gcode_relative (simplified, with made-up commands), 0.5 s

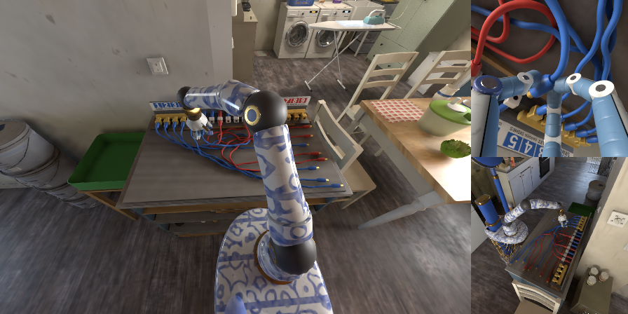R 593 277 94, 28 0 -96, -19 98 -6, 10, tips 0 -18 144, 6 9 141, -3 9 139. Base. Head -4 53. Camera 15 146 650, 60 -4 -80, -7 -100 0

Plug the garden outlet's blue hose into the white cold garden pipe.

G91 G1 X58.1 Y0.6 Z-31.4 A0.0 B0.0 C0.1 S36.4
